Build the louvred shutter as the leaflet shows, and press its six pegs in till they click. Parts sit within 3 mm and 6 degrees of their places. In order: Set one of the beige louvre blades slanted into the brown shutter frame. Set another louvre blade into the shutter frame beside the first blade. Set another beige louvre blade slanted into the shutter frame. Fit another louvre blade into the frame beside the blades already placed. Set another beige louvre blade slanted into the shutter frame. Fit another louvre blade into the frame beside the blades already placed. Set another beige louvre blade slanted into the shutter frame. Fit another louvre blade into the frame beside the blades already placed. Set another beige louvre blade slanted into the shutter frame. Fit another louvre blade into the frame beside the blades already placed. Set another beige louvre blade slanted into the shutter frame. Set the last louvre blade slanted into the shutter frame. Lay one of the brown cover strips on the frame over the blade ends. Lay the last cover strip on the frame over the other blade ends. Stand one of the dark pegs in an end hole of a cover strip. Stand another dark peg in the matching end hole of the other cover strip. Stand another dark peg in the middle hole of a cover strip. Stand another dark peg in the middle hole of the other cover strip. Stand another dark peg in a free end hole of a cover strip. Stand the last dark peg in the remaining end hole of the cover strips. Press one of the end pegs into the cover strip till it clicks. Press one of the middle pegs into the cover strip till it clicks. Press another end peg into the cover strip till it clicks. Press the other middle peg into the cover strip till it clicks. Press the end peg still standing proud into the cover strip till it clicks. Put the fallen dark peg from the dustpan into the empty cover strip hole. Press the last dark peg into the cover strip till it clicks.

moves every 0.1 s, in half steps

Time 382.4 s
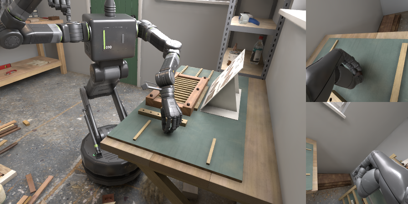C528 R424524447523591465550458424000t521544580i517548625m506543574r490540566l478539559e345547474 L520630434492600496460501592009t515468625i521442626m504444625r487449621l473446609e529569534

L501506498502500501500
hold
hold
Lt500496499i500503499r500501500
Lt500499500i500501500r500500501
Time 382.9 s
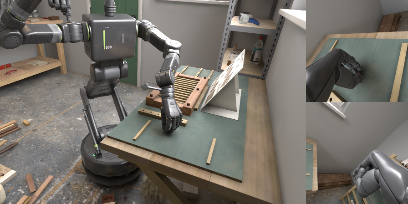C528 R424524447523591465550458424000t521544580i517548625m506543574r490540566l478539559e346547474 L520630434492600496460500592010t515468625i521442626m504444625r487449622l473446609e528569534

Lt500501500i500499500m500499500r500499500l500499500
Lt500502500i500498500m500498500r500498500l500498500
Lt500502500i500498500m500497500r500496500l500497500
Lt500503500i500497500m500496501r500496500l500496500
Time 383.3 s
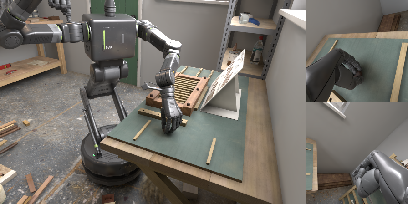C528 R424524447523591465550458424000t521544580i517548625m506543574r490540566l478539559e346547474 L520630434492600496460500592013t515470625i521441626m504443625r487448622l473444609e528569534

Lt500508499i500489499m500488500r500487500l500488500
Lt500513499i499484498m500482500r500485500l500488500
Lt500512499i499485498m500482500l499487500
Lt500509500i500495500m500486501r500491500l500492500
